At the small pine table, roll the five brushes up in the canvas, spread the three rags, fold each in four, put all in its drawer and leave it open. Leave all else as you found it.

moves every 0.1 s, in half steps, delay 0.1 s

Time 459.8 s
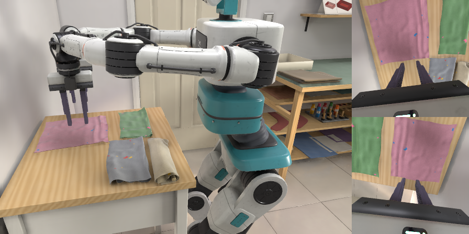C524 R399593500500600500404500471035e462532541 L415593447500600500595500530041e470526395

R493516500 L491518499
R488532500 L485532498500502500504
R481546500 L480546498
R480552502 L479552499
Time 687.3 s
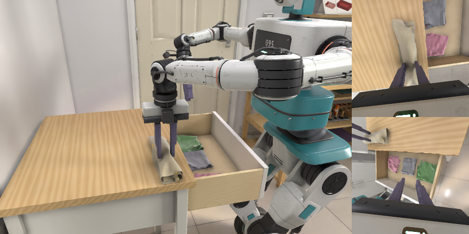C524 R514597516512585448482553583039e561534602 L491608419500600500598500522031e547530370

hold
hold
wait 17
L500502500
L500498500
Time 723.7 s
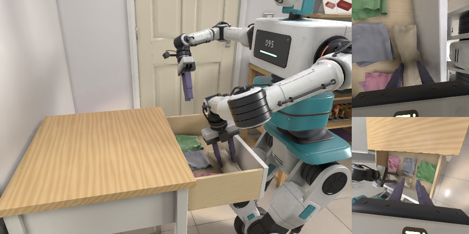C524 R514597516512585448482553583039e561534602 L550643462527596506594473521045e541554388

L491470499
L491468499
L490466497
L490464497
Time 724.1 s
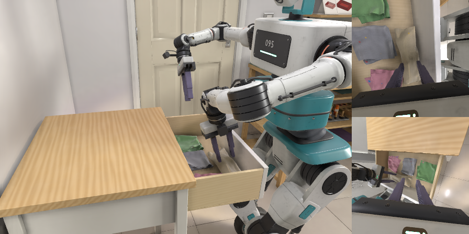C524 R514597516512585448482553583039e561534602 L548637462527596506594473521045e540549387

L489464498
L489466498
L490466497500500500505
L494466494499500502500
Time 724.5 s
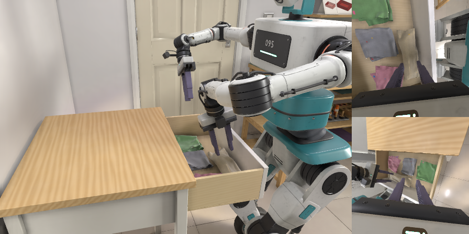C524 R514597516512585448482553583039e561534602 L546629461526596506594473521045e540545385

L495464490498500503500
L493460484499500506500
L494456480499500509505e504460481
L495452474497500512500
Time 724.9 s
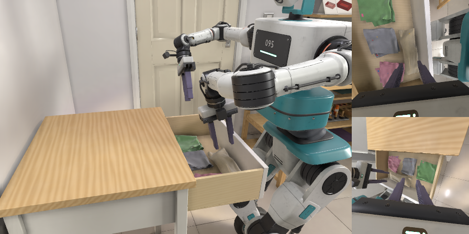C524 R514597516512585448482553583039e561534602 L544620458523597506595477521055e540540383

L495452469496500514505
L495454469496502514500
L495454469496500514505
L495456469494500513500
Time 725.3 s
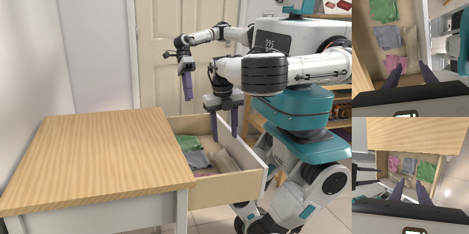C524 R514597516512585448482553583039e561534602 L543610452512599503597488521065e543530377

L498462473495500511503
L498468476498500511500
L499474478498500508500
L499482486499500506500
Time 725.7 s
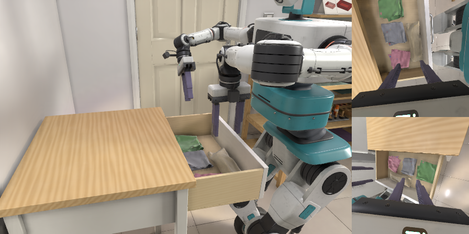C524 R514597516512585448482553583039e561534602 L543601446502600501598498522068e546524371

L498488492498500503500
hold
L500500500500500500505
hold
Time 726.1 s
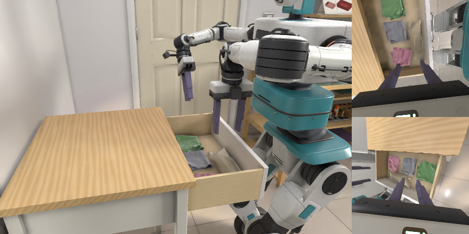C524 R514597516512585448482553583039e561534602 L542599444500600500598500522068e547521370

hold
hold
L500500500500500500497
hold
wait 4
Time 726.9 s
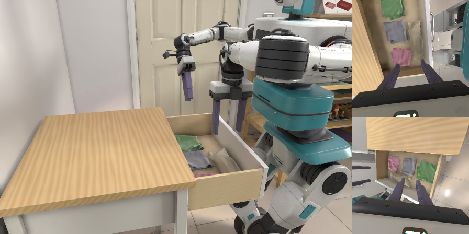C524 R514597516512585448482553583039e561534602 L543599444500600500598500522073e547522370

hold
hold
hold
hold
